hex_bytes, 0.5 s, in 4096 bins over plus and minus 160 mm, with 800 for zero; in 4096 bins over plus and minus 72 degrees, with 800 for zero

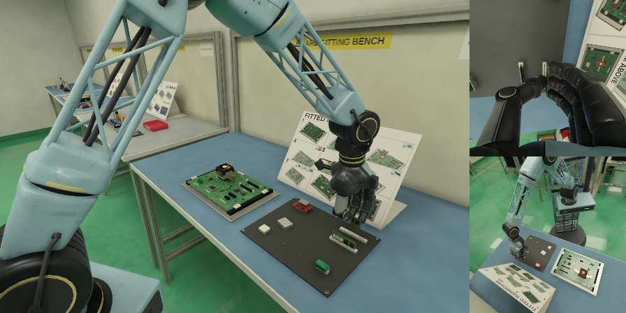R 305 458 592, 14 99 9, 76 -17 63, 0, tips 0 -12 175, 30 9 177, 0 9 178, -30 9 178. Base. Camera 527, -2 41 91, 100 5 0

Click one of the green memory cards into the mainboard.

E2F6F76EF71381F800FFF800800800800800800800800800800800800800800800
